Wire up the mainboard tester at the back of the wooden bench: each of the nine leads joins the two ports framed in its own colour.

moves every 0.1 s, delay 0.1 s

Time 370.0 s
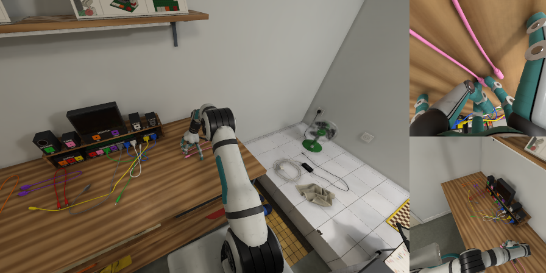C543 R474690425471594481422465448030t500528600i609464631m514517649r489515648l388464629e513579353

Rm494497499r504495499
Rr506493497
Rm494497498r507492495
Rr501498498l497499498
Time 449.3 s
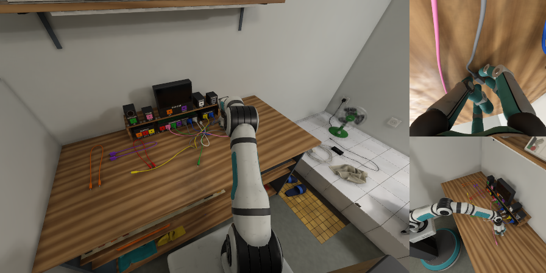C543 R547680461518595525556469577035t500528600i517494647m515519647r485520647l483494647e538580351

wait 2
Ri501500500
hold
Ri489504499l511503499
hold
Ri489504499l510503499
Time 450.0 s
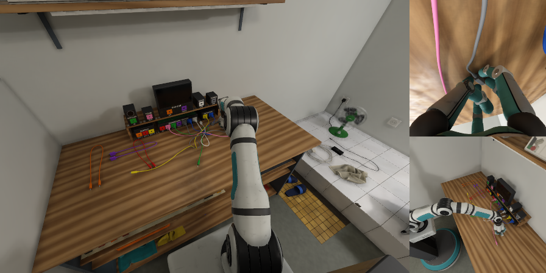C543 R547680461518595525556469577035t500528600i513496647m515519647r485520647l487496647e538580351

R501499499i489503498l506502499
Ri487502497l506501498
R501500499i484502493
Ri481502489
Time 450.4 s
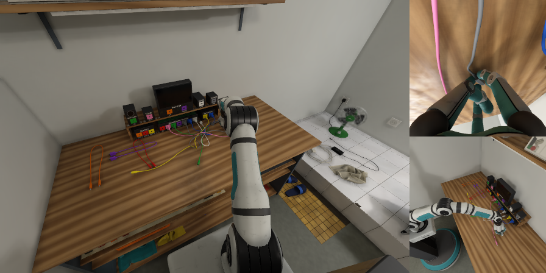C543 R547680461518595525556469577035t500528600i510498649m515519647r485520647l488498649e538580351

Ri486499491
Ri490497494
Ri495495496r502500499
hold
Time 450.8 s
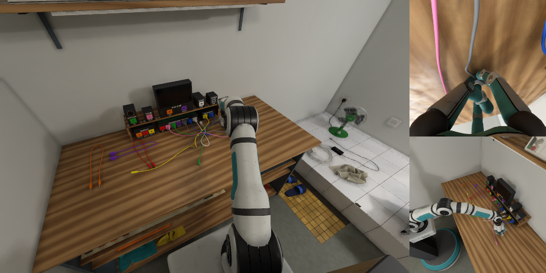C543 R547680461518595525556469577035t500528600i508497648m515519647r485520647l487498649e538580351

hold
Ri495505495r499500500
Ri492508493m499501500
R501500499498501502500i489509491
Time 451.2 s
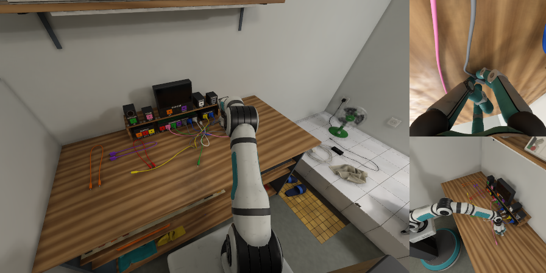C543 R547680461518595525556469577035t500528600i509496647m515519647r487520646l488498649e538580351

R501500500493501505500i486507489
R501499501492500506500i483504489
R501498500i481500490r502499500
R501496499
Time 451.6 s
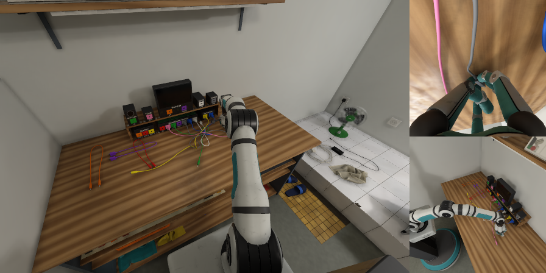C543 R547680461513598517558479579036t500528600i507502644m514520647r484520647l487499649e539585353

R501493499
R500493499
hold
hold
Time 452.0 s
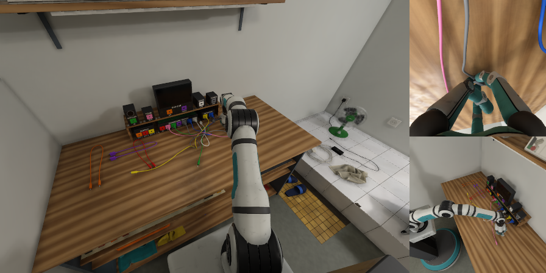C543 R547678461512598517558479579036t500528600i504499644m514520647r484520647l483498650e540584353

hold
hold
R500501499
R500502499
R500503499
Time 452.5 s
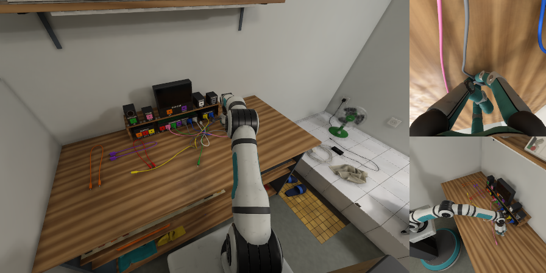C543 R547678461512598517558479579036t500528600i504499644m514520647r484520647l483498650e539584353

R500503499
hold
hold
Ri511496501m501500500r500501500l496498500
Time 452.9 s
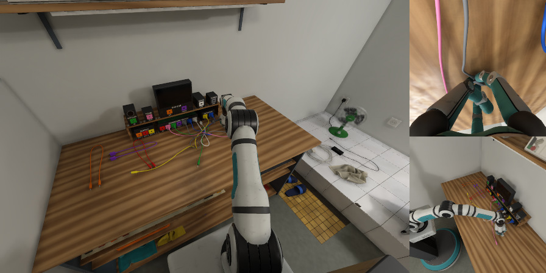C543 R547680461512598517558479579036t500528600i504499644m514520647r484520647l483499650e539585354

Rl494497500
Ri511496501l492495500
Ri513496502l491495501
R501499499i505499501l492495502
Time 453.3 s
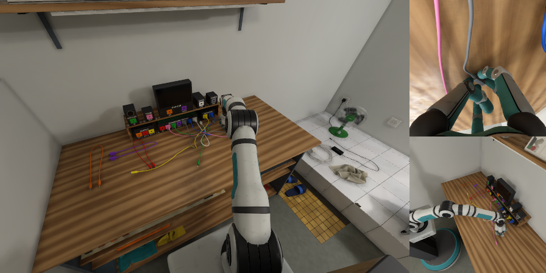C543 R547680461512598517558479579036t500528600i514496645m515520647r484520647l480497649e539585354

Ri501500501r500499500l494497504
Ri497501500l502500502
Rl509504500
Rl511505499
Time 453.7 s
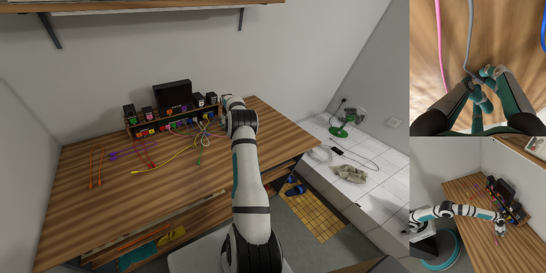C543 R547679461512598517558479579036t500528600i517495646m515520647r484520647l478495650e539585354

Rl511506498
hold
Rl500501499
Rl490496501
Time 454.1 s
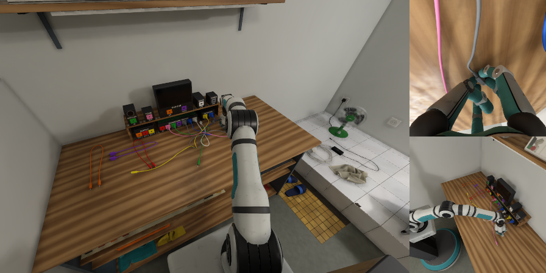C543 R547680461512598517558479579036t500528600i516496646m515520647r484519647l489501649e539585354

Rl489495501
Rr500501500l489494501
Rl490493500
R500499499502500499500l490492500
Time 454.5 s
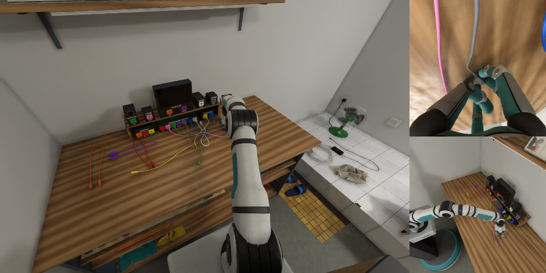C543 R547680461512598517558479579036t500528600i516496646m515520647r484520647l480497649e540585354

R499499499506500496500l492493501
R498499499507500494500l497496503
R498500498505500496500l507503501
Rl510506500
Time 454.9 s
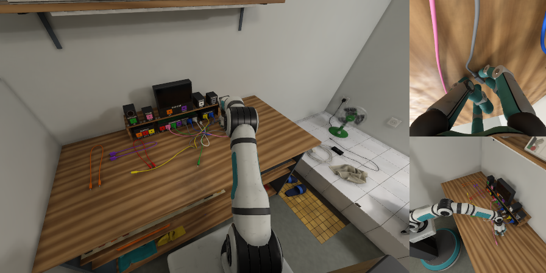C543 R547679461517596524556471577036t500528600i516496646m515520647r484520647l475492649e538581352

Rl510508500
Rl510508499
Rl507506499
Rl503502499
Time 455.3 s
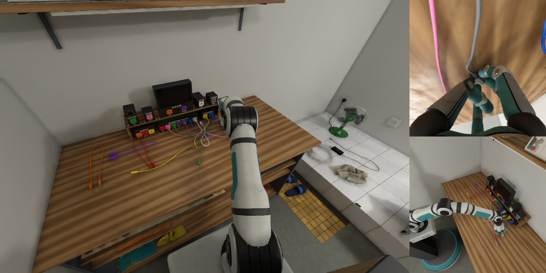C543 R547680461518595525556469577036t500528600i516496646m515520647r484520647l486501650e538580351

Ri500499501r501499499l497493499
Rl494492500
Rr501500500l495494500
Rr501500500l498497498
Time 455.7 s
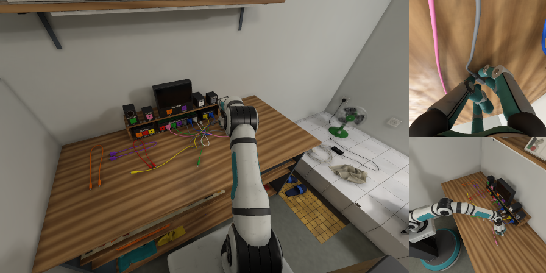C543 R547680461518595525556469577036t500528600i516495647m515520647r485520646l485496648e538580351

Rl498497497
Rl500498497
Rl500499500
Rl500501501
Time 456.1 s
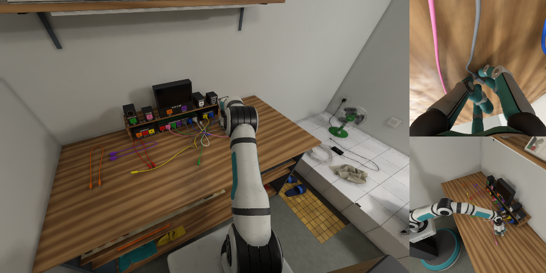C543 R547680461518595525556469577036t500528600i516495647m515520647r486520647l484494645e538580351

hold
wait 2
Ri492503500m494491500r506492500l509503500
hold
hold
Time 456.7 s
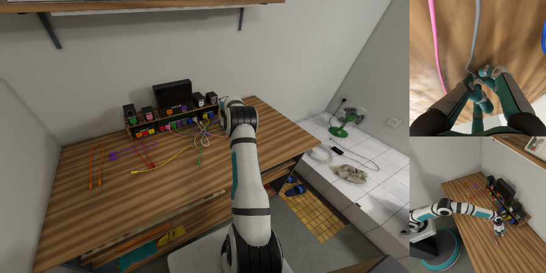C543 R547680461518595525556469577034t500528600i515495647m514519647r486519647l485495647e538580351

Ri494502499m494493499r505494499l506502499
Ri491503496m491492496r507492497l509503497
Ri488504494m488491494r510490495l512504495
Ri485505492m487490492r512489494l514505493
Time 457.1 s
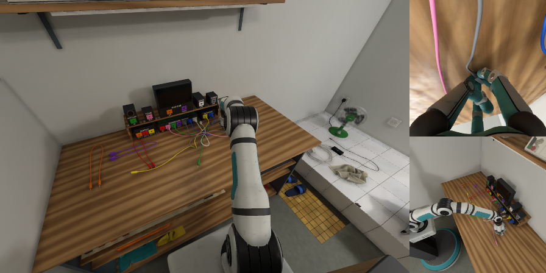C543 R547680461518595525556469577025t500528600i511496649m511513649r489513648l489496649e538580351

Ri483506490m485490490r514489492l516506490
Ri481506487m485492490r515490489l517506488
hold
hold
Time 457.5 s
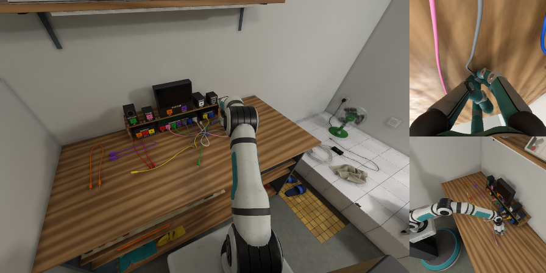C543 R547680461518595525556469577023t500528600i510497648m510511648r490511648l490497649e538580351

Ri497501498m497500499r503501499l504501498
R500499499i495502497m496500498r504502498l506502496
R500497499i492502495m494499497r507502497l509503495
R500495499i489503494m491498496r509500496l512503493
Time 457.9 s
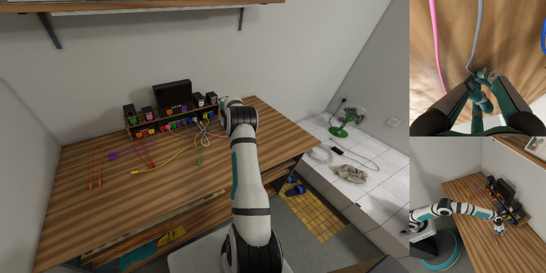C543 R547680461518595525556469577025t500528600i511497648m511513648r489512648l489497648e538580351

R500490499i486503493m488496496r511498496l514503492
R500485499i484503491m486494494r513496495l517502490
R500479499501500500500
R500476499502500500500
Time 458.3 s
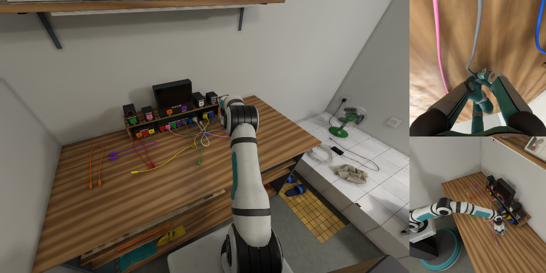C543 R547676461518595525556469577025t500528600i510498648m511513648r490513647l489498648e538579350

R500482499
Ri495500497m496498498r504498499l505500498
Ri493500496m494496497r505496499l507500497
Ri490500495m492495496r507495498l510500496
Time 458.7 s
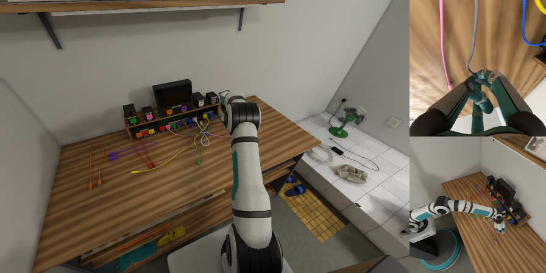C543 R547670461518595527556468576025t500528600i510498648m511513648r490513647l490497648e538575349

Ri487501494m490495495r510495497l513501494
R499496499501499499500i485502492m488495494r512495495l516503492
R496481499501495495500i482504490m486495493r514496493l518505489
R492465500502491490500
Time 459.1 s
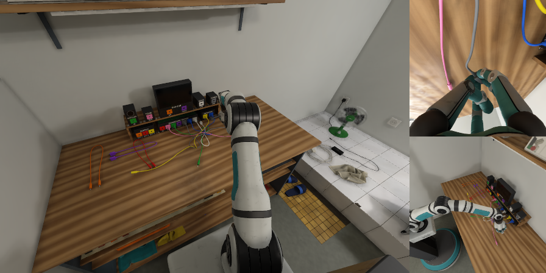C543 R547670461519594527556467576023t500528600i511496648m511511647r489511648l490496649e538575348

R489462500501488485500
R487470499500486481500i496502497m497500499r503501498l503502497
R488478500499486480500i494503496m495500499r505501498l506503496
R488482500498487480500i492503495m493500499r507501497l508503494
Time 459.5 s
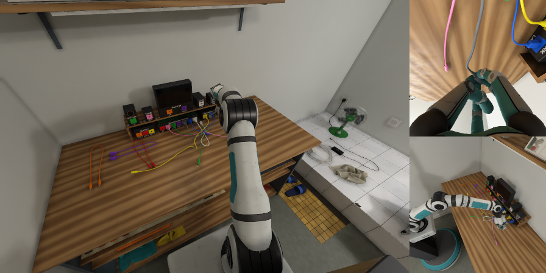C543 R544657462530590532538458582023t500528600i510496648m510511647r490511648l490496648e532569344

R488484501497487479500i489503493m491499497r510500496l512503492
R488486501497487479500i486503491m489497495r512499495l514503490
R488488501498488479500i483502490m486495493r513497494l516503490
R488490501498489479500
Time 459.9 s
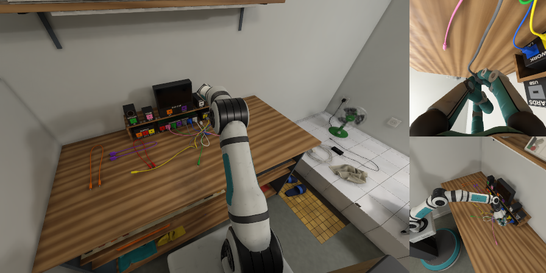C543 R538649462551577538503454589025t500528600i511498647m511513648r490513647l490498647e526569343

R488492502498489479500
R488493502498488479500
R488494502498489479500
R488495503498489479500
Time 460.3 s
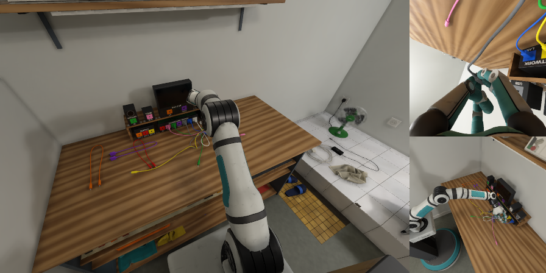C543 R533645464565560546474461588024t500528600i510498647m511513647r490513646l490498647e519571343

R487496504498489478500
R487497504499490478500
R487498505499490478500
R487499506499490478500
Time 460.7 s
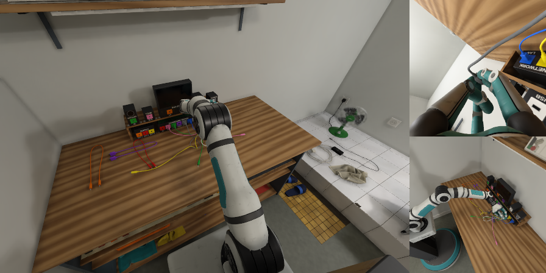C543 R528642466573539556449476583025t500528600i510498647m511513647r490513646l490498647e514575344

R486500508500489478500
R485502510501490479500
R482505516503491481500
R481507520505492484500
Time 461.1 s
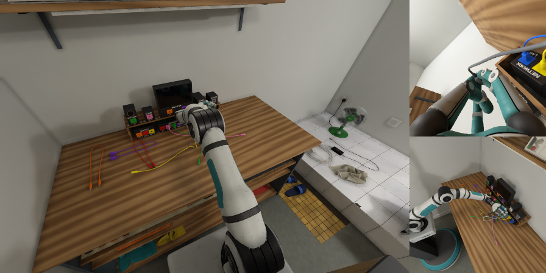C543 R521642470572515567433496574024t500528600i510498647m511513647r490513646l490498647e510581346

R486507518505495492500
R492505513504498498500
R497501506
hold
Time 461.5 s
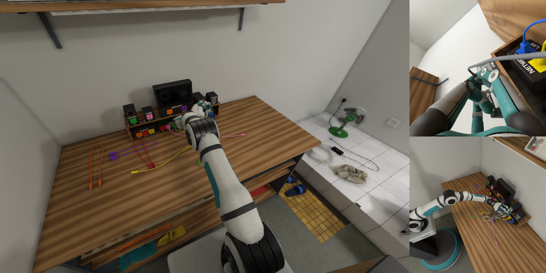C543 R515645477569501573427501569025t500528600i510498647m511513647r490513646l490498647e507593350

hold
hold
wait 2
R502500500
hold
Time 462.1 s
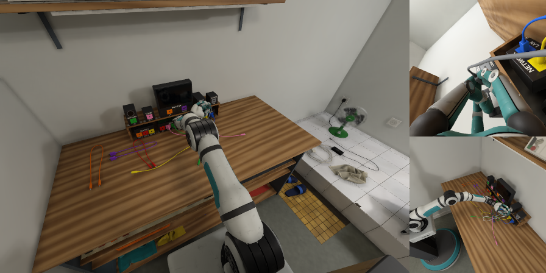C543 R514645478568501573427501568024t500528600i510498647m511513647r490513646l490498647e507594350

hold
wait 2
R502499499
hold
hold
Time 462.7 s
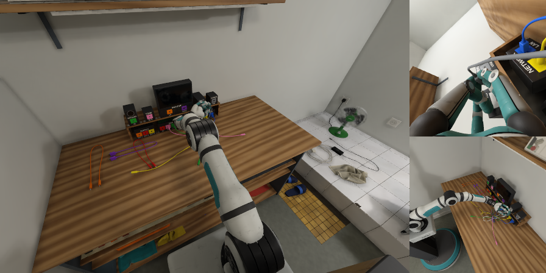C543 R515645478568501573427501568024t500528600i510498647m511513647r490513646l490498647e507594350

hold
R515501508501499501500
R528503517502498501500
R530504520
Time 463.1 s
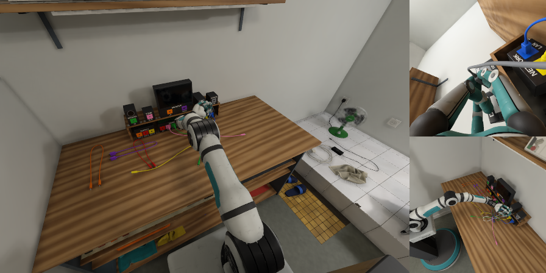C543 R511644482568500573427500568025t500528600i510498647m511513647r490513646l490498647e500593352

R521502517
R513501513
R508500510
R504500508
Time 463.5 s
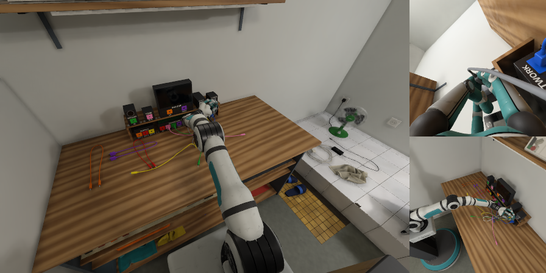C543 R526647488567500574426499567024t500528600i510498647m511513647r490513646l490498647e513600354

R502499506
R500499503
R500498501
R500498500
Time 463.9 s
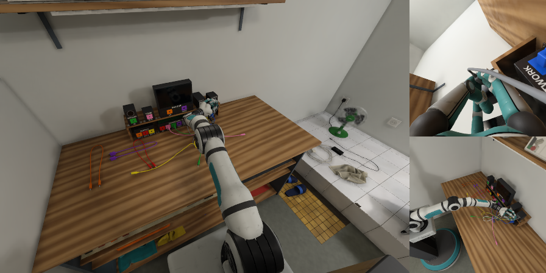C543 R527647490567500574426499567024t500528600i510498647m511513647r490513646l490498647e513604356

hold
hold
R500499499
R500499500501499499500
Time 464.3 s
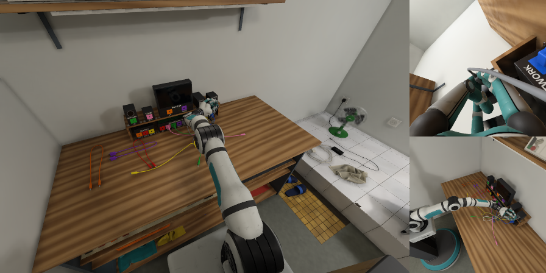C543 R527647491567500574426499567025t500528600i510498647m511513647r490513646l490498647e513604356

R500499501
R500499501
R499499501
hold
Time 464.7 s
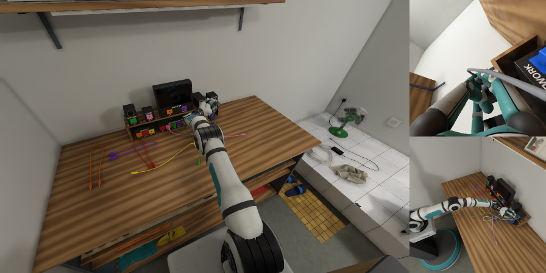C543 R526647491566499575425499566024t500528600i510498647m511513647r490513646l490498647e513605356

R500499500
hold
hold
R500498501500498501500
